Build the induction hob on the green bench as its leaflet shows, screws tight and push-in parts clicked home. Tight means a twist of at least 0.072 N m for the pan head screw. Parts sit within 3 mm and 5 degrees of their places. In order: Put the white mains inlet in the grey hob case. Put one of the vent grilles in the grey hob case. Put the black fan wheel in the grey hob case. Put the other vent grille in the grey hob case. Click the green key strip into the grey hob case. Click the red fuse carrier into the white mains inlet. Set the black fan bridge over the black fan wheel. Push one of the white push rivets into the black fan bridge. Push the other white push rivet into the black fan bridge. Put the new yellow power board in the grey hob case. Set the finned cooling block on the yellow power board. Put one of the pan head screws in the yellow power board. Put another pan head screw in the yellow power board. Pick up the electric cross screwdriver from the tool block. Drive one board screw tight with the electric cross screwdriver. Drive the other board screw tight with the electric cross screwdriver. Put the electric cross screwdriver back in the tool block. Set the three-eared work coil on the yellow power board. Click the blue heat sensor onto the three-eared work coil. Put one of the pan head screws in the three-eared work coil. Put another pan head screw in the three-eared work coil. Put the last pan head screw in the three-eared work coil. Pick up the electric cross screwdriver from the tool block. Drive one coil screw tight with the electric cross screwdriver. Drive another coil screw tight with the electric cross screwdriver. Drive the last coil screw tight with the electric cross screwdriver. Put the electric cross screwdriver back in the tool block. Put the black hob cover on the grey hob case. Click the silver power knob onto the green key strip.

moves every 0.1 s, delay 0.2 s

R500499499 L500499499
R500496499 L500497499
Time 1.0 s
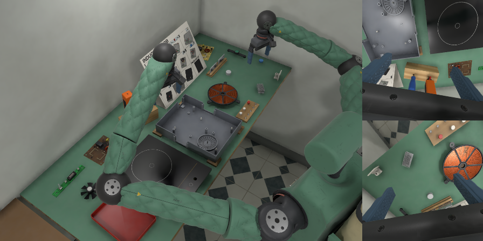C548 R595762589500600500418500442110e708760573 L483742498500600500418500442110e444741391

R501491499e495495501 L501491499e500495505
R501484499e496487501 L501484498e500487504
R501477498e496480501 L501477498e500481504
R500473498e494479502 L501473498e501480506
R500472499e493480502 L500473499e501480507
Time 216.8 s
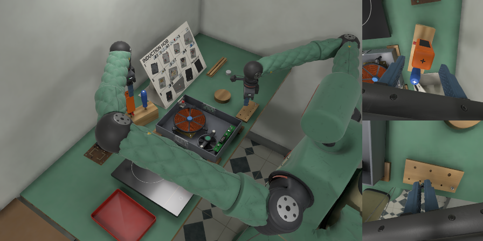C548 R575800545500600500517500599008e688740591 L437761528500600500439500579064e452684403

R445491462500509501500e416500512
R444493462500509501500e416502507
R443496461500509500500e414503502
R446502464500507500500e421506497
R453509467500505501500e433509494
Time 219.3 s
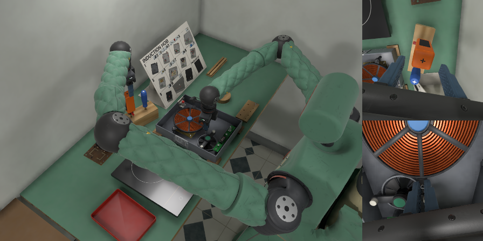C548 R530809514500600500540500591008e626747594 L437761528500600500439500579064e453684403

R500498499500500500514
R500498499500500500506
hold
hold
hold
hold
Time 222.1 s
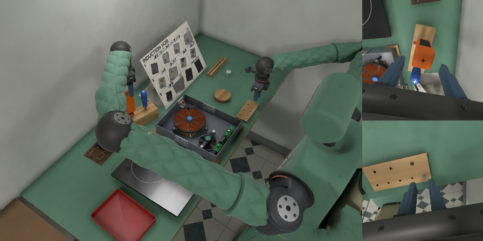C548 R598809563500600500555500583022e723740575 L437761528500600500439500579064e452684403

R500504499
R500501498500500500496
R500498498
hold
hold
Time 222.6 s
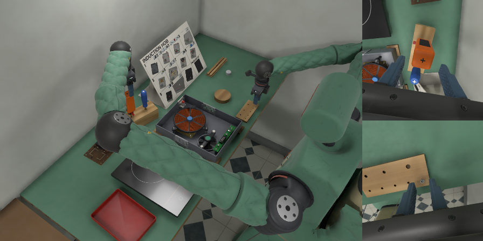C548 R598812563500600500556500583021e723740575 L437761528500600500439500579064e453684403

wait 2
R500503499
R500508499
R500510498
R500508498
R500506499
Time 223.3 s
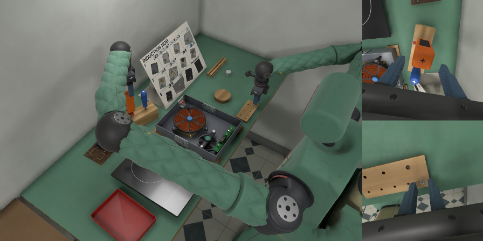C548 R598815563500600500555500583021e722741575 L437761528500600500439500579064e453684403

R500505499
R500503499
hold
hold
R500498498500500500479
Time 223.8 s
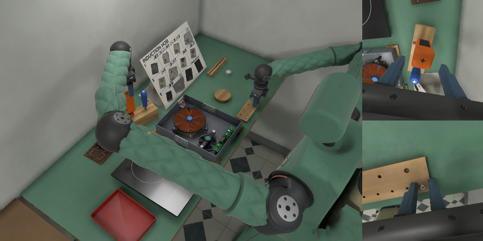C548 R598818563500600500556500583021e722741575 L437761528500600500439500579064e453684403

hold
hold
hold
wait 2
R500487499500501500500
R497474499500502500500
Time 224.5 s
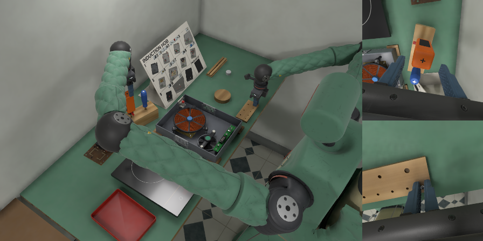C548 R598818563500600500555500583008e722741575 L437761528500600500439500579064e453684403

R484464497500506500500
R469461495500511500500e464496522
R453467493500515500500
R443473492500519500500
R439480490500522500500
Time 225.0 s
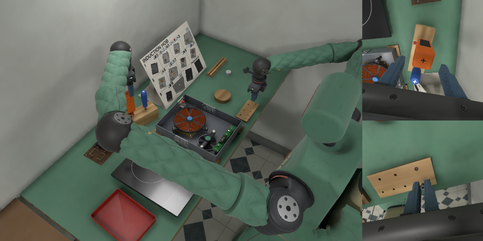C548 R586803562500600500567500574008e711739582 L437761528500600500439500579064e453684403

R438482491501524500500
R438484490501524500500
R436485490500525500500
R436488490500526501500e427496514
R436491491500525501500e429497509
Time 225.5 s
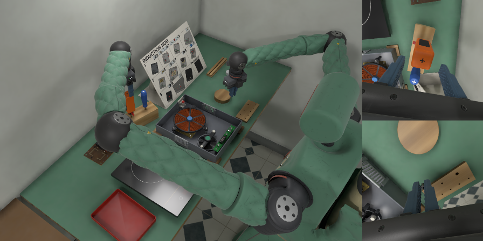C548 R558795558501600500590499544008e675739594 L437761528500600500439500579064e453684403

R436494491501523501500e427499505
R437499490500521500500
R444510491500518500500
R455520493501514501500
R473526496501508501500
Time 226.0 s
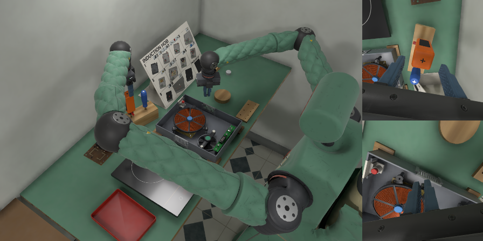C548 R525793553501600499600499504008e641738596 L437761528500600500439500579064e453684403

R490525498500504501500
R500519499
R501512499
R501505499
hold
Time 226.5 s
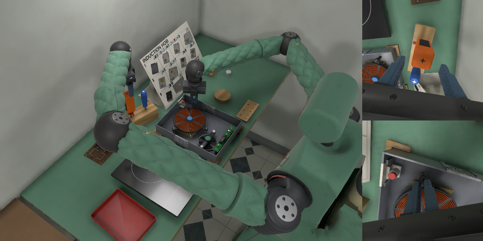C548 R515804552500600500600500493008e634744595 L437761528500600500439500579064e453683403

hold
hold
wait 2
R500499498
R501502497
R501504497
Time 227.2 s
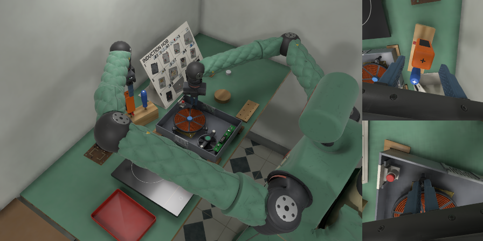C548 R515806552500600500600500494008e634744595 L437761528500600500439500579064e453683403

R501503498
R500503499
R500503499
R500503499
R500503499
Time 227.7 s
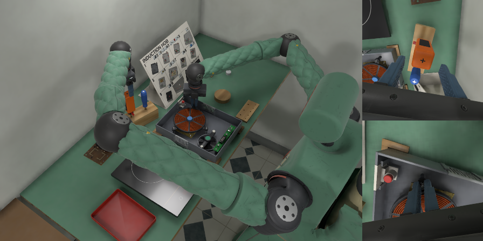C548 R515808551500600500600500494008e634745595 L437761528500600500439500579064e453683403

R500502498
hold
hold
hold
R500498499501500500514 L500503498
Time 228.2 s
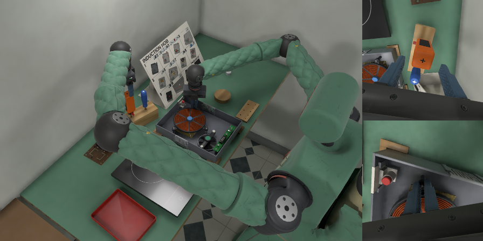C548 R515810551500600500600500494008e634746595 L437761528500600500439500579064e453683403

R500498499501500500506 L500509498
L499515498
L499518498
L500523498
L501527498
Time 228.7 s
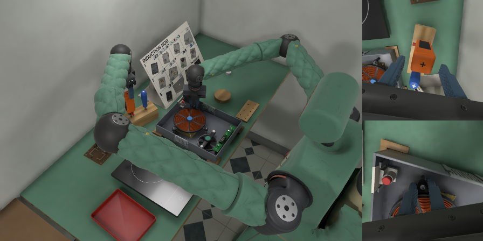C548 R515809551500600500600500494014e633746595 L437767528500600500439500579064e452686403

L501528498
L500525498
L500518499
L501513499
L501505499
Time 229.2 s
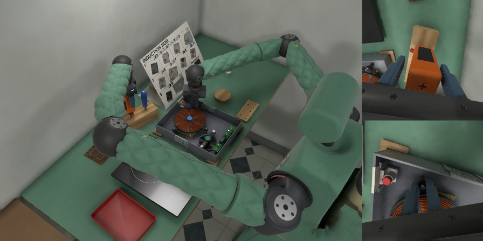C548 R515809551500600500600500494014e634746595 L437781528500600500439500579064e450692405

L500501498
hold
L500499498500500500460
L501499499500500500460
L501499499500500500460
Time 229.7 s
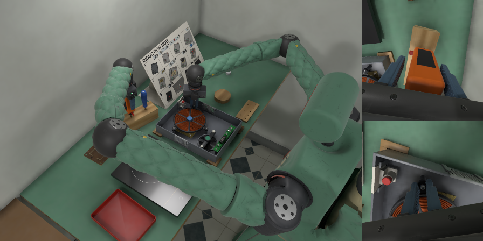C548 R515809551500600500600500494014e634746595 L437782528500600500439500579064e449693405

L500498499500500500460
L500498498500500500490
L500498498501500500490
L500498498501500500490
hold
hold
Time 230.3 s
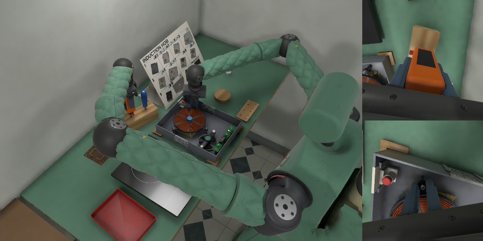C548 R515809551500600500600500494014e634746595 L437782528500600500439500579042e449693405

hold
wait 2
R501487498e496495500 L500486499
R502475498500499500512e496490500 L500474499
R510466498500491500500e504487501 L501462499
R522466497500480500538e516489502 L501458498
